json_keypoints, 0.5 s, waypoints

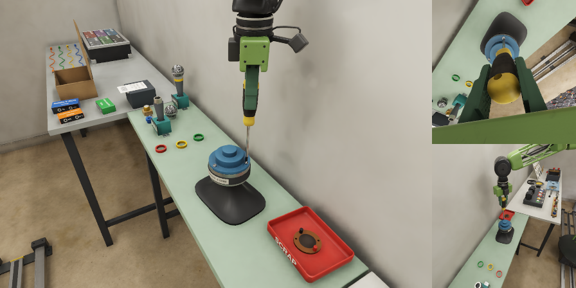R 993 -148 280, 0 0 -100, -95 -32 0, 32. Base. Camera 504 -286 530, 75 33 -57, 39 -92 -2
{"arm": {"points": [993.3, -148.6, 400.3, 1018.0, -139.7, 280.3, 968.3, -156.6, 280.3]}, "base": [0.0, 0.0, 0.000]}

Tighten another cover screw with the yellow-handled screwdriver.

{"arm": {"points": [992.9, -149.1, 391.5, 1002.7, -149.6, 271.5, 982.9, -146.7, 271.5]}}
